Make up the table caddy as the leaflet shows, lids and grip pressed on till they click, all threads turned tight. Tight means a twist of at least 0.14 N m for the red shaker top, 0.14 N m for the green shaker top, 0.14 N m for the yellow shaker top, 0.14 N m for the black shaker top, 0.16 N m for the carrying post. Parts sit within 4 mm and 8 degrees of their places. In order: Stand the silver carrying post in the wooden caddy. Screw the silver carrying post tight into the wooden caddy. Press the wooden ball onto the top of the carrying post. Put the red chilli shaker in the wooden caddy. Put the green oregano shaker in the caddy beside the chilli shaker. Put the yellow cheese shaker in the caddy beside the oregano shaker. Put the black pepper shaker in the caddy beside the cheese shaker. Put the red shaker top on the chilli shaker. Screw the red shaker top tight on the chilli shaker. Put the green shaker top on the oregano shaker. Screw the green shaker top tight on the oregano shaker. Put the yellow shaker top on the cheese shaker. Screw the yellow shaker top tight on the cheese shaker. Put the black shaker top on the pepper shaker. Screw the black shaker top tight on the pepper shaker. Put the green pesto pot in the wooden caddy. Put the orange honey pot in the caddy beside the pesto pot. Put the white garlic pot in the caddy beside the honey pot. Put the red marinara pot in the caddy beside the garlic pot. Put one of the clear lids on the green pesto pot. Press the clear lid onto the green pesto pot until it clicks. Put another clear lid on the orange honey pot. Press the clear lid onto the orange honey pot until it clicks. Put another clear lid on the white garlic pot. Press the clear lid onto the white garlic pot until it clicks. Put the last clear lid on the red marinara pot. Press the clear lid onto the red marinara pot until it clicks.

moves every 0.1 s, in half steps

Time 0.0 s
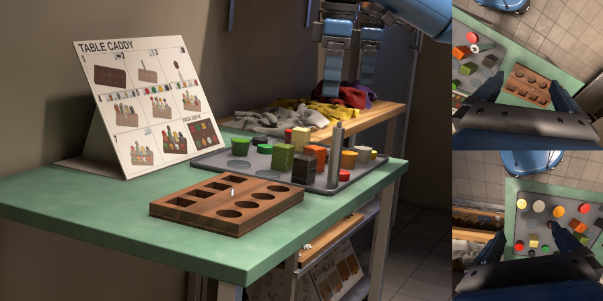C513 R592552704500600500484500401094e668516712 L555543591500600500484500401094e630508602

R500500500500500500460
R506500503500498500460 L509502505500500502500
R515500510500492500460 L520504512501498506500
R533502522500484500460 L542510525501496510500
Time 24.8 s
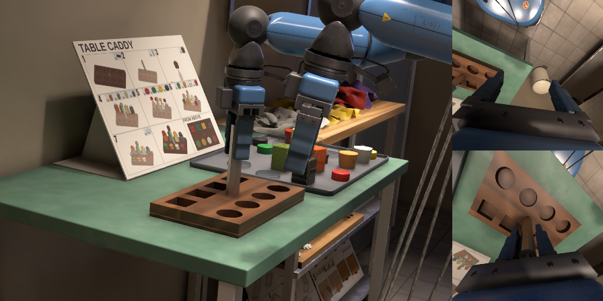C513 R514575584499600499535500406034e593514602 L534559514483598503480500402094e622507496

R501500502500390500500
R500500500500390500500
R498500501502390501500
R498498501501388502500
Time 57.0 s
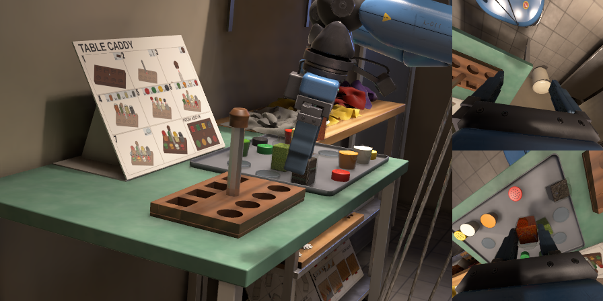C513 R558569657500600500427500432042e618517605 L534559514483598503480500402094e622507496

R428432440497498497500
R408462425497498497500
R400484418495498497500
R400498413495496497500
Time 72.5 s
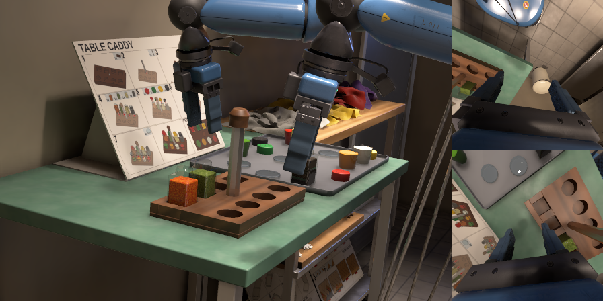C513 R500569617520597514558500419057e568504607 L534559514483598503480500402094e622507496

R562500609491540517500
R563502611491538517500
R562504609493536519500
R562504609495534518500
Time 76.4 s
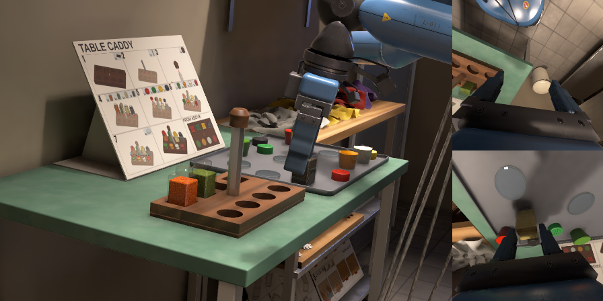C513 R556586709469594514459500409042e606514629 L534559514483598503480500402094e622507496

hold
R500500500500500500495
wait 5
R498500501
hold
hold
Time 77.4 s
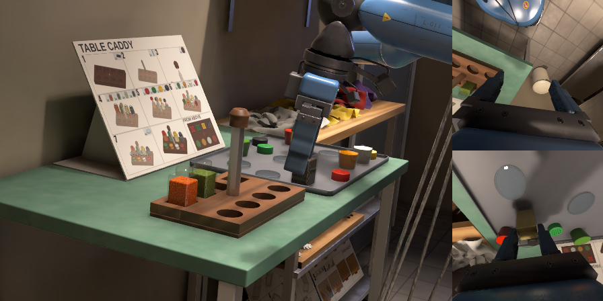C513 R556586709469594514459500409042e605514629 L534559514483598503480500402094e622507496

hold
R500488500
R499474496
R491460478500492500500
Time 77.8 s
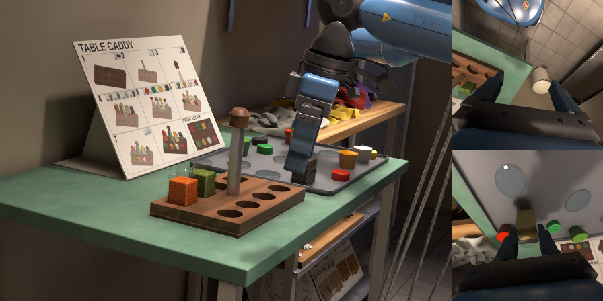C513 R556583709469594514459500409042e606514629 L534559514483598503480500402094e622507496

R480454454500484500500
R467466424500474500500
R456482403500464500500
R450492392500460500500
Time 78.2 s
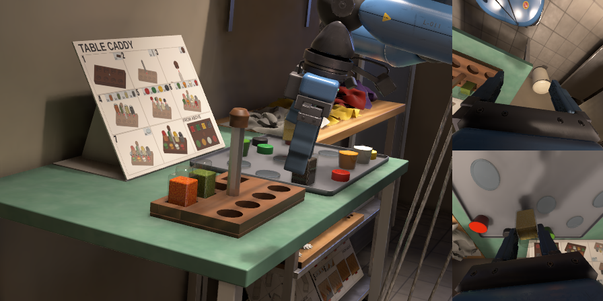C513 R547576691467594507481501402042e608516620 L534559514483598503480500402094e622507496

R450496390500458500500
R449498388498458501500
R449496388498460501500
R449496388498458501500
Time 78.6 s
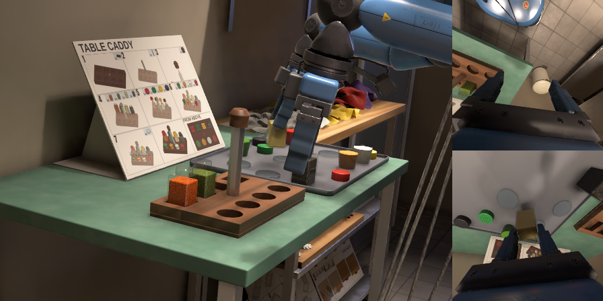C513 R536575666467594496512500401042e611517611 L534559514483598503480499402094e622507496

R449498388498458501500
R450496390500458500500
R450496390500458500500
R449498388498458501500
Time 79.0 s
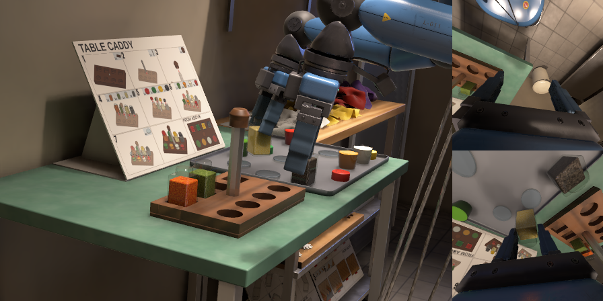C513 R525575641470595486543501410042e612517609 L534559514483598503480500402094e622507496

R449498388498458501500
R449498388498458501500
R449498388498456501500
R451498387498454501500
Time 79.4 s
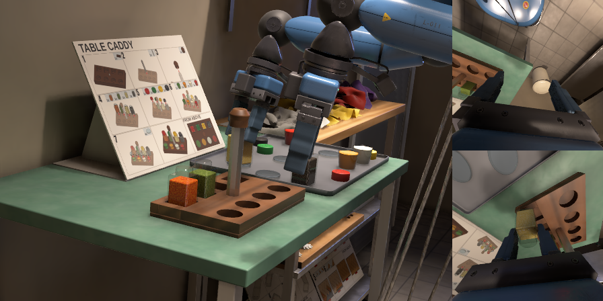C513 R514574616477594477570500429042e607517609 L534559514483598503480499402094e622507496

R454500391498456501500
R461506405498460501500
R471512425498464501500
R485518457499478502500
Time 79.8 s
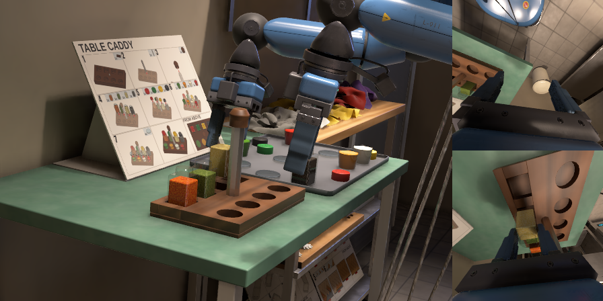C513 R507577597484594471588500452042e597516608 L534559514483598503480500402094e622507496

R493520483499492502500
R499512496
hold
hold
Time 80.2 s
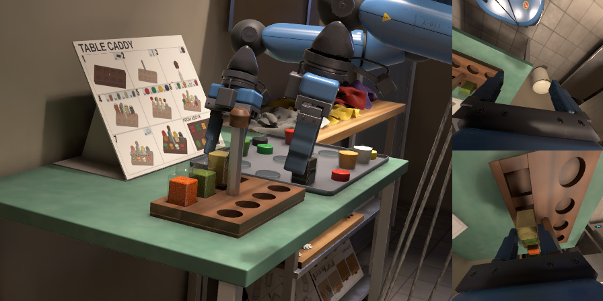C513 R507579596484594470588500453042e596515608 L534559514483598503480500402094e622507496

hold
hold
hold
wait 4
R498500501
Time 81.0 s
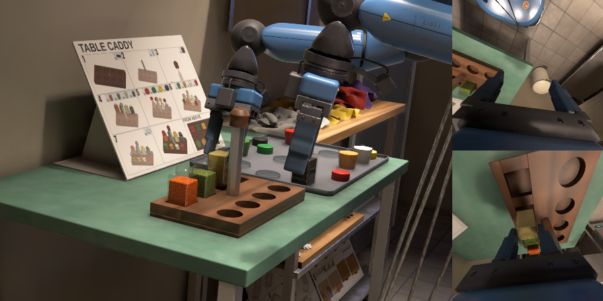C513 R507579596484594470588500453042e596515608 L534559514483598503480500402094e622507496

R498504501
R500508500
R502510499
R502510499
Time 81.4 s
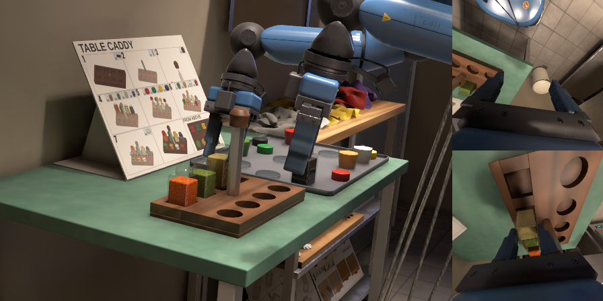C513 R507581596484594470588500453042e595515608 L534559514483598503480500402094e622507496

R500510500
R500510500
R501510502
R501510502
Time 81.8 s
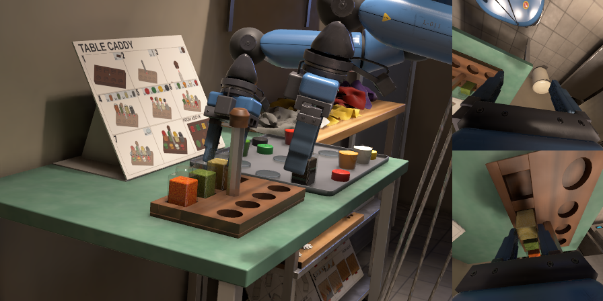C513 R507583596484594470588500453042e595515608 L534559514483598503480500402094e622507496

R500510500
R500508500499500498510
R502504499499500498508
hold
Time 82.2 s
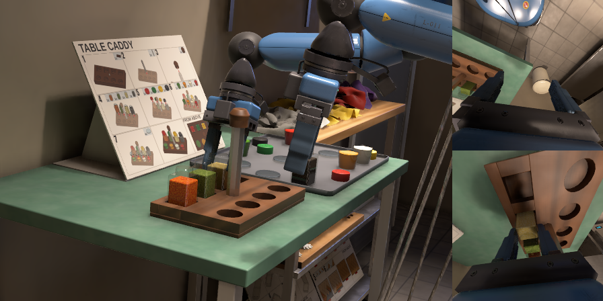C513 R507585596484594470588499453042e594515608 L534559514483598503480500402094e622507496

hold
R500500500
hold
hold
hold
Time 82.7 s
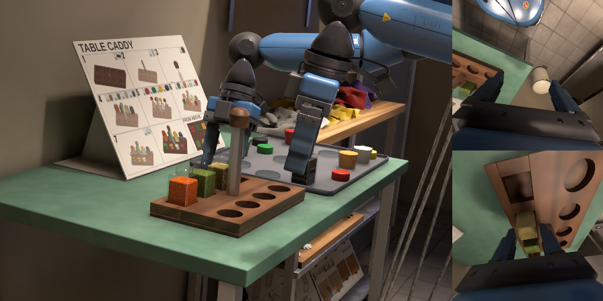C513 R507585596485594470588499453050e594515608 L534559514483598503480500402094e622507496

R500486500
R502470501501500502507
R511450507504502501500
R522438516507504496500
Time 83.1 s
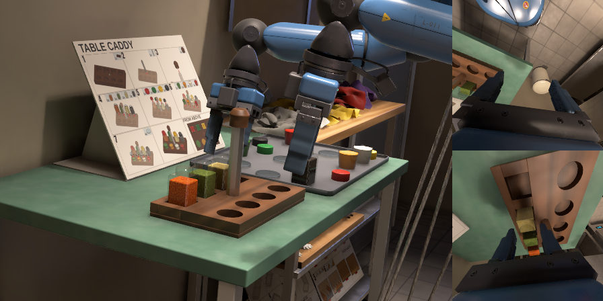C513 R508577598484595472588501452050e597516608 L534559514483598503480500402094e622507496

R547450538512510492500
R574474559519514488500
R591492573521512487500
R599500579519510486500
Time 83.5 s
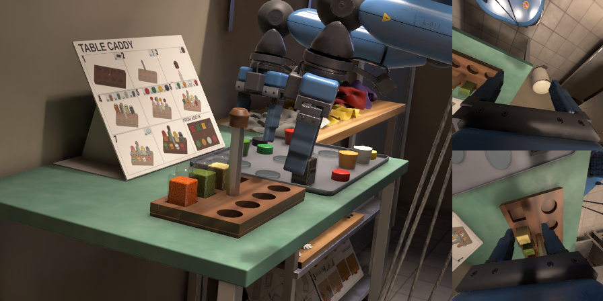C513 R525571611490599486583501445057e608517608 L534559514483598503480500402094e622507496

R602506580519506486500
R599508579517500488500
R592510570514498490500
R579510560510496493500
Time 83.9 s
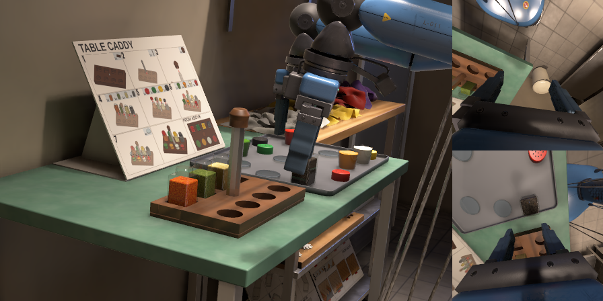C513 R546573627498600497583500444057e622517605 L534559514483598503480500402094e622507496

R555512542509496495500
R530512524505498496500
R514508510
hold
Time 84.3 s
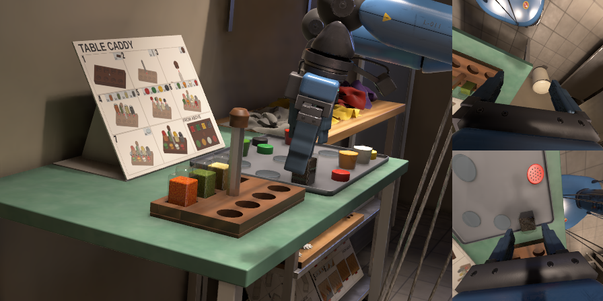C513 R552575632500600500584500445057e626517602 L534559514483598503480500402094e622507496

hold
hold
hold
R500510500
R498524501
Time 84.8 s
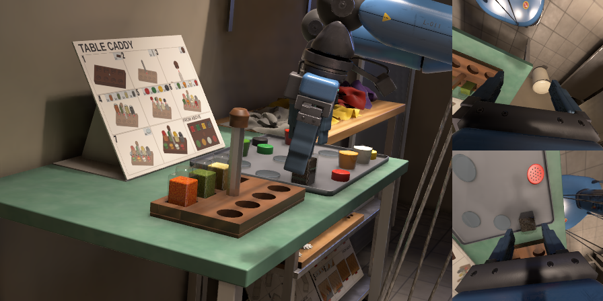C513 R552576632500600500584500445057e626517602 L534559514483598503480500402094e622507496

R498542501
R500554500502498499500
R500546500
R500530500500500500500
